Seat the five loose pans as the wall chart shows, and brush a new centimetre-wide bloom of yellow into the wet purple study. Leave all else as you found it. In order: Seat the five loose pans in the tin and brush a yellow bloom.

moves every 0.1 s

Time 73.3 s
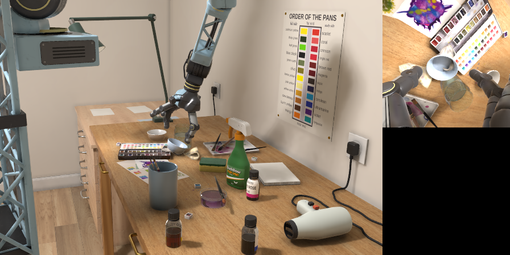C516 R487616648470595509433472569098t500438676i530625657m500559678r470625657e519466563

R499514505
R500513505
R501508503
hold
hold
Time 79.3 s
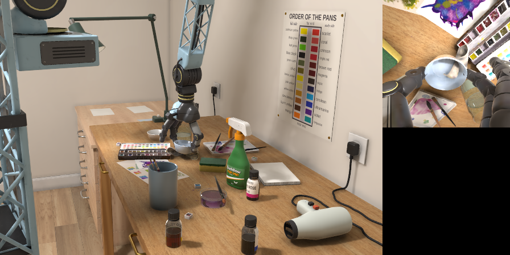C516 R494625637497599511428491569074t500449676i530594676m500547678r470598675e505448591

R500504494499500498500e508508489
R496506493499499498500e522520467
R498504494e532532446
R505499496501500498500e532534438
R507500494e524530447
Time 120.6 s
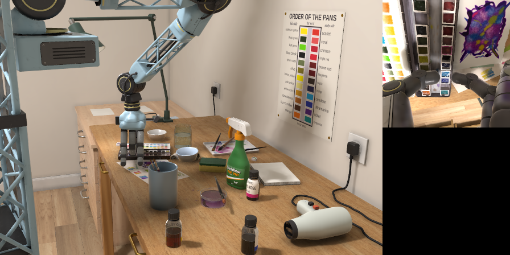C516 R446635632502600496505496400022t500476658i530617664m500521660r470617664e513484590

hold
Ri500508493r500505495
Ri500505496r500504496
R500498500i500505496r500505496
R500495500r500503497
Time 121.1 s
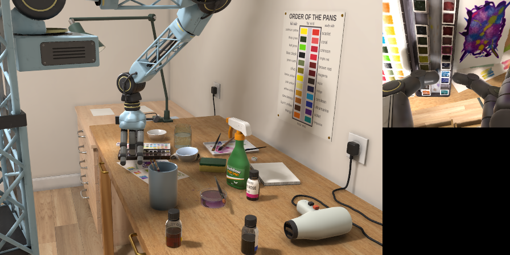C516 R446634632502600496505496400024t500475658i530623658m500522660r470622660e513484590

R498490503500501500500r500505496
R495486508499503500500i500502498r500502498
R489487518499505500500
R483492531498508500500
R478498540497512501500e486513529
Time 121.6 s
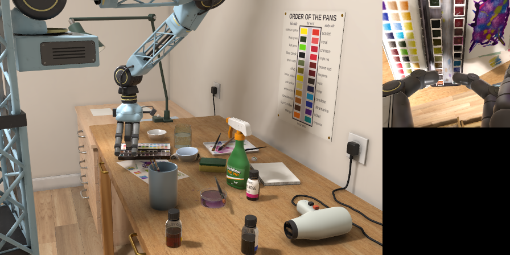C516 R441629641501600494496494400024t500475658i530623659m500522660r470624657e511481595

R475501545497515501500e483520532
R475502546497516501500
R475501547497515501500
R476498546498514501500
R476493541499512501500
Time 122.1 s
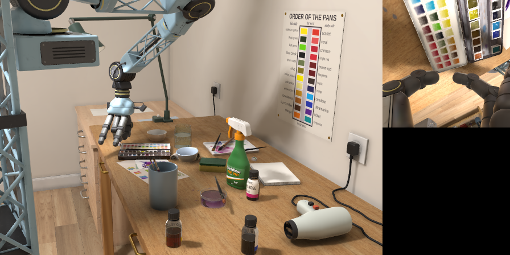C516 R429629664497599489470489405024t500475658i530623659m500522660r470624657e501489611

R479492533499509501500e485506520
R482495523e489507516
R488499513
R494499505501500500500
hold
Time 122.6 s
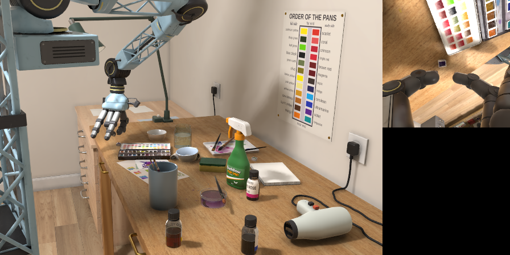C516 R422628673496599488465487407024t500475658i530623659m500522660r470624657e496492619

hold
R501500500
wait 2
R502506500501500500500
R504513500502500500500
R505518499502500499500
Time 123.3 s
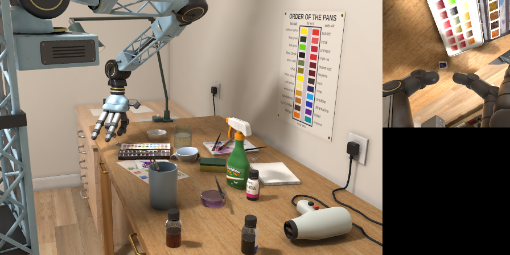C516 R423630673496599490465489407024t500475658i530623659m500522660r470624657e496493618

R504518499502500499500
R502517499
R501514500501500500500
R501508500
hold
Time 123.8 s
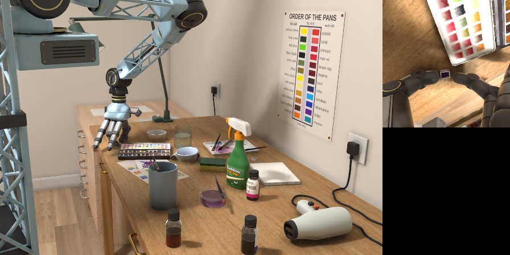C516 R425638673497600492465491407024t500475658i530623659m500522660r470624657e496498619

hold
Rt500502500i500502498m500498500
Rt500506500m500495500
Rm500495500
Rm500495500
Rt500503500m500495500
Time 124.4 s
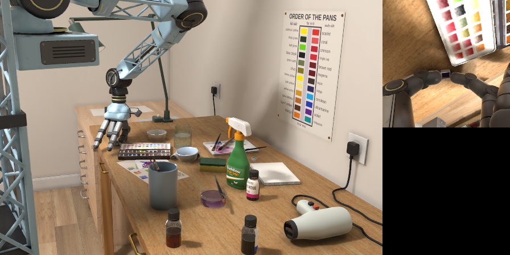C516 R425637673497600492465491407014t500480658i530622659m500517660r470624657e496498619

Rt500503500m500495500
Rt500499499m500499499
R501500500t500500498i500501499m500498498r500497503
Ri500499501r500494505
Rt500502499i500499501m500497499
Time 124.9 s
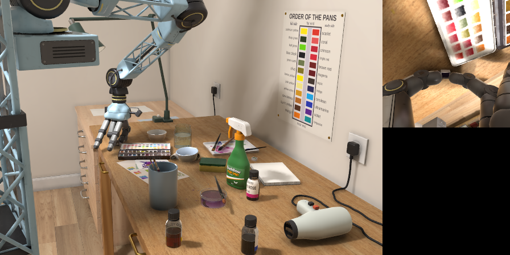C516 R425637673497600492465491407012t500480658i530621660m500515660r470622659e496497618

Ri500499501
Ri500499501r500496503
hold
Ri500499501
R500499499r500498501
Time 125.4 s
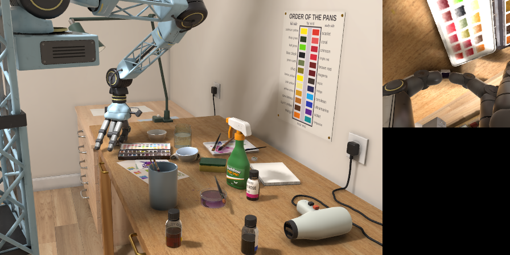C516 R425637673497600492465491407011t500480658i530620662m500515660r470616664e496497618

R500498499
R500494500
R500490500
R500486500
R500483500
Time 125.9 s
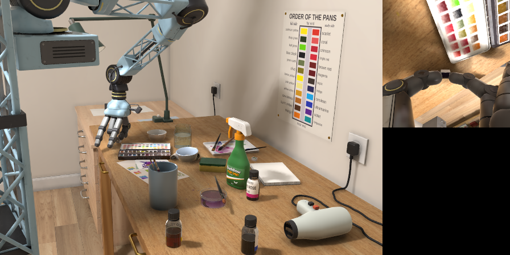C516 R425633673497600492465491407011t500480658i530619662m500515660r470614665e496495618

R500485500e504492498
R500491500
hold
hold
hold
R506497494500499500500
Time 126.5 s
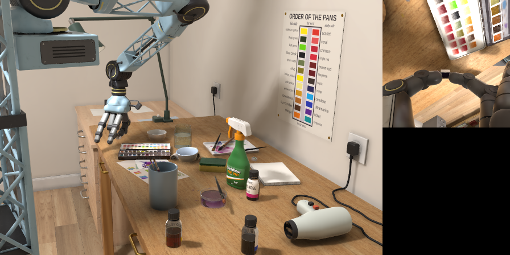C516 R425630673497600492465491407011t500480658i530619662m500515660r470614665e497492617

R514495488501497500500
R523496478502493500500
R528500469502490499500
R527501460502486499500e520488470
R523500456503484499500e521486467
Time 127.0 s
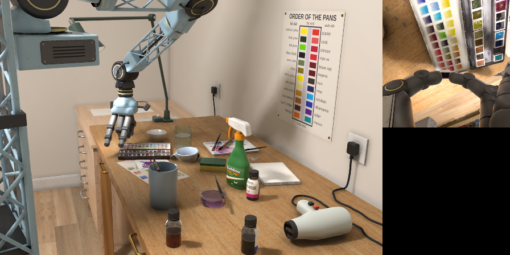C516 R435629661499600494478494403011t500480658i530619662m500515660r470614665e504487607

R516498452503484499500e518486469
R510496451503485500500e515485471
R500496452502486500500e512489476
R493495457502489500500e509494481
R488496466501493500500
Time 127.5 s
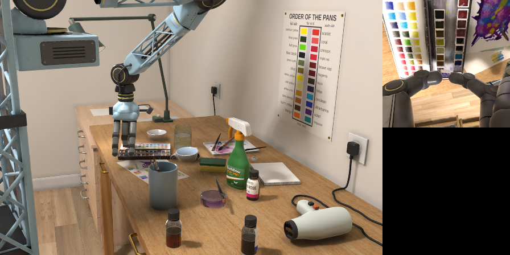C516 R438627637500600500503500400011t500480658i530619662m500515660r470614665e512481593

R488497477
R493499489
R497500496
hold
hold
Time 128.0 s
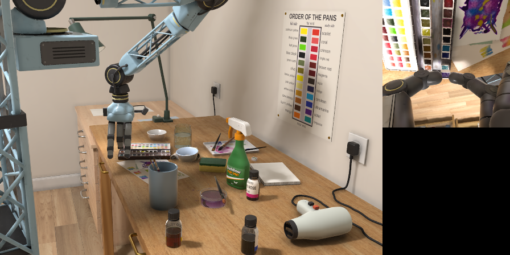C516 R435626631500600500506500400011t500480658i530619662m500515660r470614665e513481591

hold
R503502502497500503500
R506505503495500506500
R509508504494500508500
R508509503494499508500
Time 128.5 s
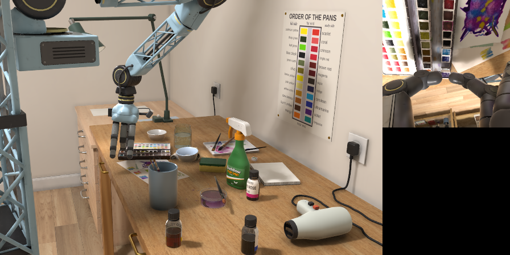C516 R437629632492599493506494400011t500480658i530619662m500515660r470614665e513480591

R506509503495499507500
R503508502496500505500
R502507500
R501506500
R500505500
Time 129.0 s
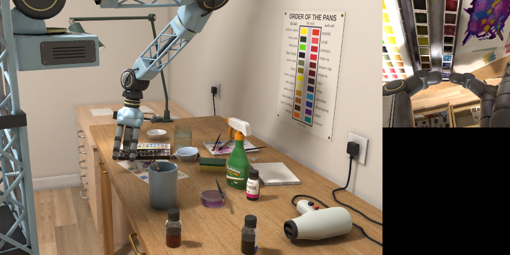C516 R438632632486598489507490401011t500480658i530619662m500515660r470614665e513482591

R500503500
hold
hold
R501500499
hold
R502500498
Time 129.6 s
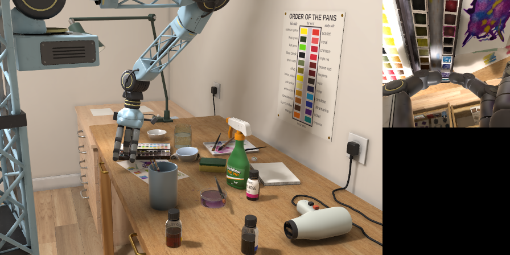C516 R439633632486598489507490401011t500480658i530619662m500515660r470614665e513483591

hold
R501501499500500498500
R499501499501500496500
R498502499501500494500
R498502499501500492500
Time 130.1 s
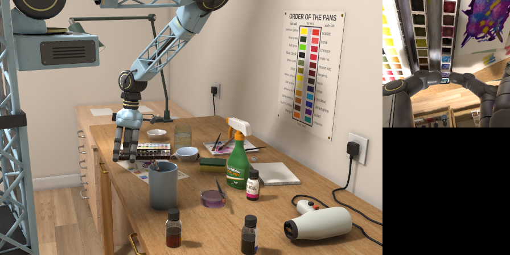C516 R439634632491599490506490401011t500480658i530619662m500515660r470614665e512482593

R498502500500500491500
R497502500500500491500
hold
hold
hold
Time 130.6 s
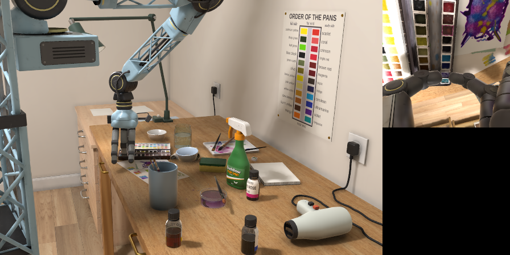C516 R438634632501599490505490401011t500480658i530619662m500515660r470614665e509483599

hold
Rt500501500
Rm500499500
Rt500499500m500501500
R500501500
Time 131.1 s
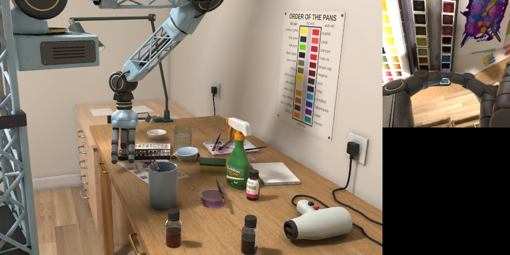C516 R438634632501599490505490401011t500480658i530619662m500515660r470614665e509483599

Rt500498500m500502500
Rt500496500i500502498m500505500r500505497
Rt500494500i500504497m500507500r500507495
Rt500494500i500505496r500507494
Rt500494500r500505496
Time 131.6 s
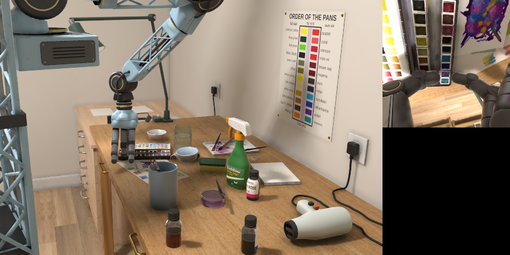C516 R438635632501599490505490401023t500476657i530622660m500521660r470621660e509483599

Rr500504497
R500500500i500502498
R500497500t500498502
R502493500i500503497
R510488500500498500500t500501501
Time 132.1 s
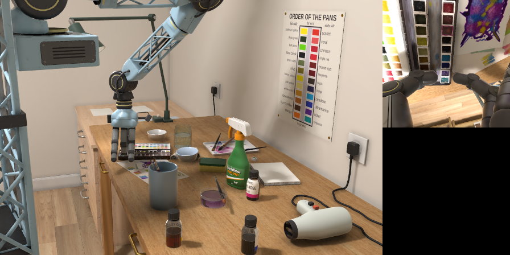C516 R438633632501599490505490401028t500472658i530622659m500523660r470625657e509482599

R521485500500495500500t500503500e505479487
R536483499500492500500e507471480
R547483499500489500500t500503500e507466476
R555484500500486500500e506465475
R557486500500484500500t500501500e505468475
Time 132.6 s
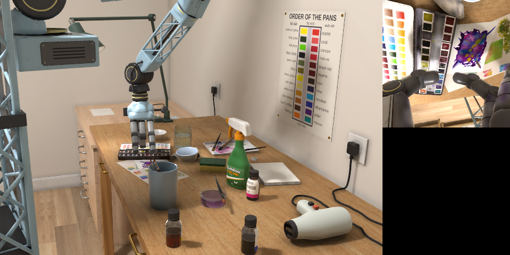C516 R457625631503600491521490403024t500475658i530622659m500523660r470624657e511468590

R557487500500483500500e504471476
R556489500500482500500e503476478
R556490500500481500500e503480478
R556492500500481500500e503485479
R555493500500481500500e504489479
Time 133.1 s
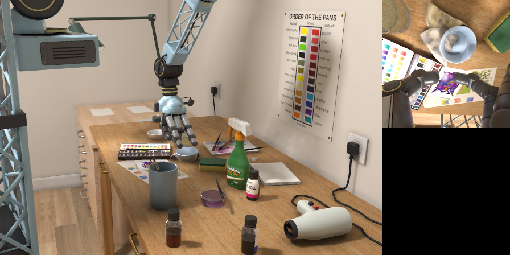C516 R485620631505600492550491414024t500475658i530622659m500523660r470624657e513456578

R555494500500480500500e505493479
R555497500500480500500e506498479
R555500499500480500500e507504479
R555504499500481499500
R556506500500481499500
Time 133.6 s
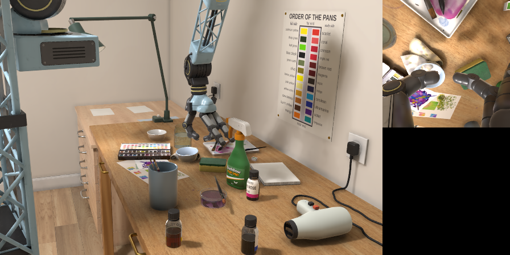C516 R513619630507600494577491436024t500475658i530622659m500523660r470624657e516456567

R556508499500482499500
R557508499500482500500
R559507499501483500500
R559506499501485500500
R559505499500488499500
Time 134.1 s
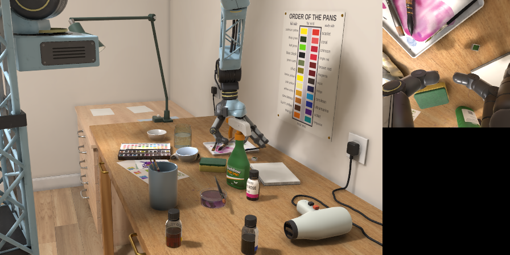C516 R542623630507600496592492462024t500475658i530622659m500523660r470624657e520467558

R555506499500490499500
R543508499500494499500
R529510500
R514507500
hold
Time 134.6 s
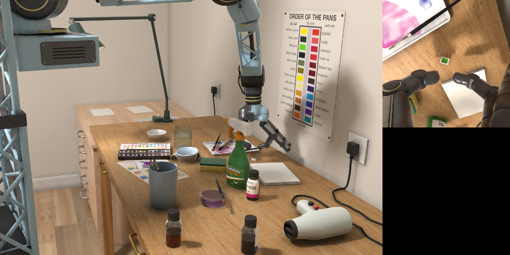C516 R561627629507600497595492471024t500475658i530622659m500523660r470624657e522478555

hold
hold
hold
R500507504500498499500
R501514507500496498500
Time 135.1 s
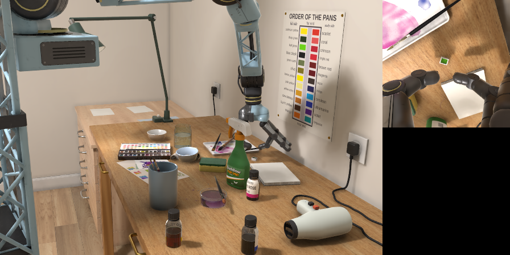C516 R562628629509600497595491472024t500475658i530622659m500523660r470625657e522478555

R502519508500496497500
R502519506500497498500
R500518503
R501515502500499499500
R501509501
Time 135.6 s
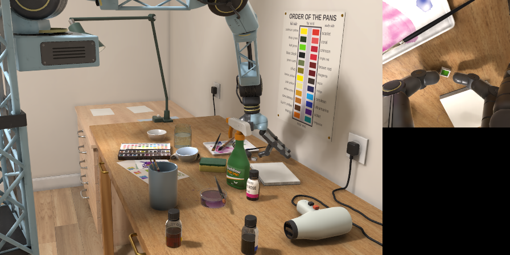C516 R563637632511599497596489476024t500475658i530622659m500523660r470624657e522486560

hold
hold
hold
hold
Rt500503500i500502498m500496500
Rt500505500m500495500
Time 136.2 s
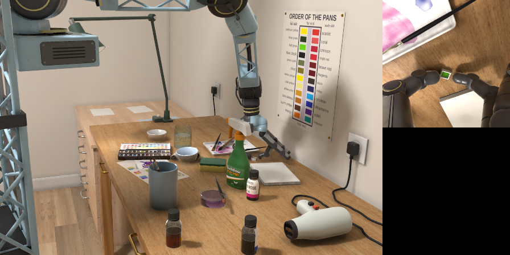C516 R563638632512599497596488477021t500476658i530622660m500521660r470624657e522486560

R500500501m500495500
Rt500504500i500503497m500495500
Rt500503500m500495500
Rt500503500m500495500
Rt500500499m500498499
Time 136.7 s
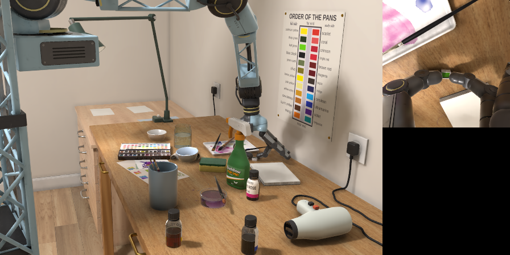C516 R563637632512599497596488477012t500480659i530621661m500516661r470624657e522486560

Ri500502498m500498498r500498502
Ri500500499r500496503
Rt500502499i500499500m500497499r500496503
Rr500497502
Ri500503498r500495504
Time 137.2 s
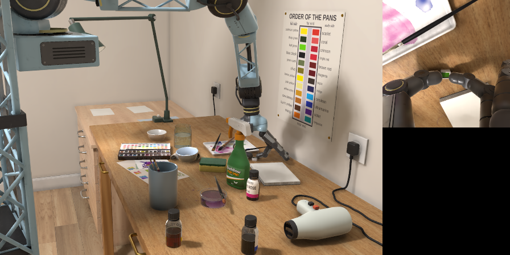C516 R563638632512599497596488477012t500480658i530615666m500515660r470619661e522486560

hold
hold
R500498500
R500496500
R500492500
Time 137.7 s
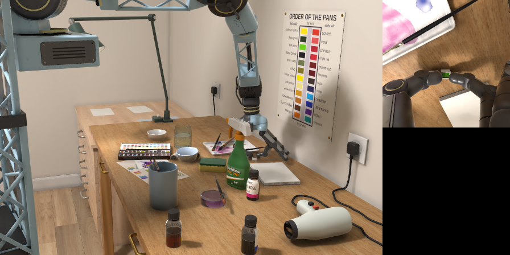C516 R563637632512599497596488477011t500480658i530618663m500515661r470615664e522486560

R499489500
R499484500
R500483500
R501487500
hold
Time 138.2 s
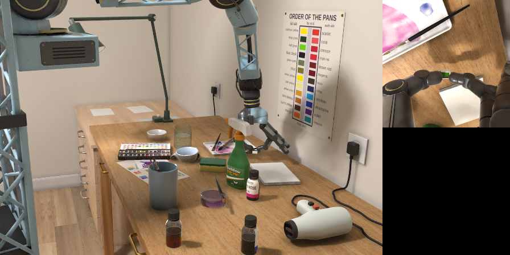C516 R563630632512599497596488476011t500480658i530618663m500515661r470615664e522480559

hold
hold
hold
R492493501501503500500
R483486502501506501500
R469483503500509501500
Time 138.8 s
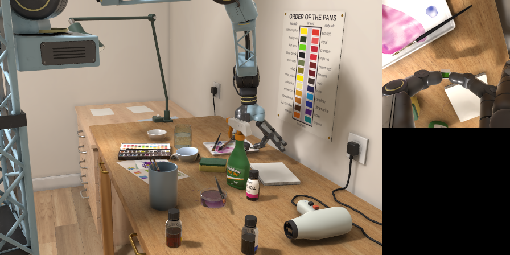C516 R558627633511599498595489471011t500480658i530618663m500515661r470615664e522477558

R458486503500513501500
R450491504500516502500
R449493503500519502500
R450495502501520503500
R450496503501521503500
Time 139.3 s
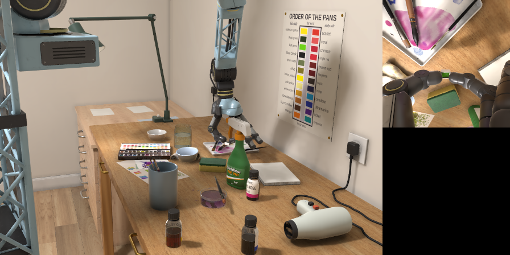C516 R534622635508600496582491443011t500480658i530618663m500515661r470615664e519465564

R450497502501521503500
R451497501501522502500
R452498499501522502500
R452497498501522502500
R452495498502522502500
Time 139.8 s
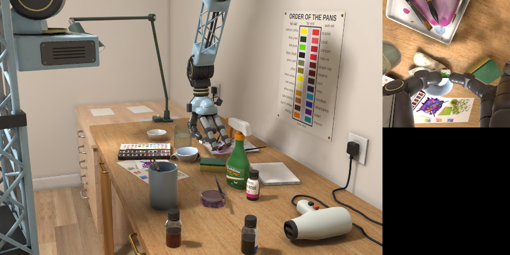C516 R509621635504600496555495416011t500480658i530618663m500515661r470615664e515458571

R452494498502522502500
R452495501502521502500
R451498507501520502500
R449502512501520502500
R449505514501519501500
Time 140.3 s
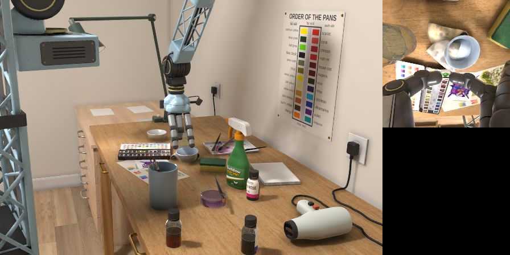C516 R484620638501600498521498402011t500480658i530618663m500515661r470615664e511453581

R450508513501516501500e493512526
R453510512501512501500e495517523
R463513509501507501500
R475512507
R488509503
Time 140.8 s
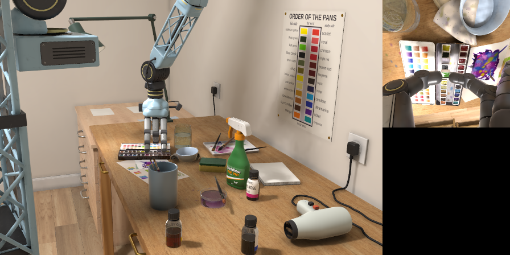C516 R466625643500600500506500400011t500480658i530618663m500515661r470615664e508460593

hold
R500500499
hold
hold
R503503501498500496500
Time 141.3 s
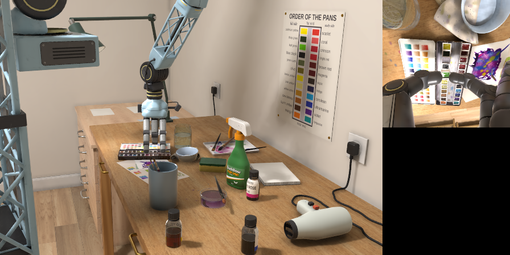C516 R466626643500600500506500400011t500480658i530618663m500515661r470615664e508461593

R505506502495500492500
R506509504494500489500
R506510504494500489500
R505510502495501491500
R503509501496501494500
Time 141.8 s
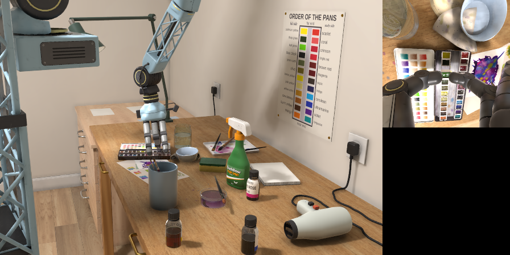C516 R469630644515598490505489401011t500480658i530618663m500515661r470615664e502464605

R502508501
R501507499
R500505499
R500503500
hold
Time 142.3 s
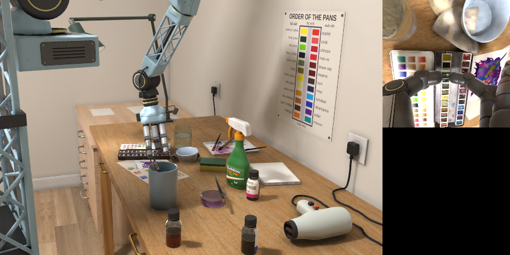C516 R469633644517598489505488401011t500480658i530618663m500515661r470615664e501467608

hold
R499500499
R499500498
R498500498
R499500498
R499501499500500502500
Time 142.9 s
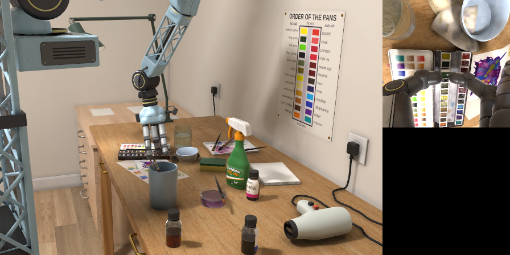C516 R469633644517598489505488401011t500480658i530618663m500515661r470615664e501467608

R501501499500500504500
R502502499500500506500
R503502499499500508500
R503502499499500509500
R502502500499500509500
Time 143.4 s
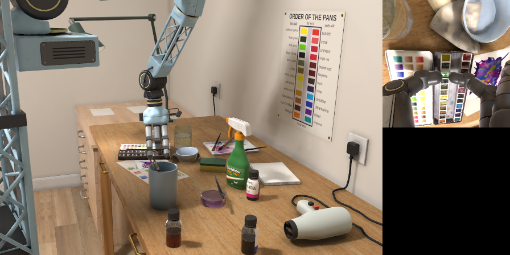C516 R469634643506599488506488401011t500480658i530618663m500515661r470615664e504468603

hold
hold
Rt500501500i500501499m500496498r500499501
hold
hold
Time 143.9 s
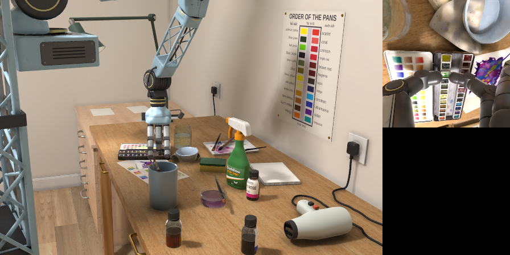C516 R469634643502599488506488401011t500480658i530617664m500515661r470615665e506469600

Ri500502499m500498499
R500500500t500500499i500502499m500500501r500501499
Rt500499500m500501500
hold
Rt500497500i500501499m500504499r500502499
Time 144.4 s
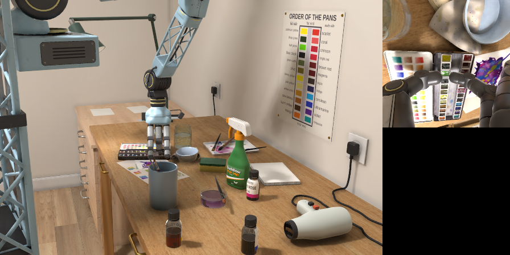C516 R469634643502599488506488401012t500480658i530617664m500516661r470615665e506469600

Rm500504500
Rt500493501i500504497m500507500r500502498
Rt500493501i500506495m500505500r500504496
Rt500493501r500505496
Rt500494501i500505496r500508493
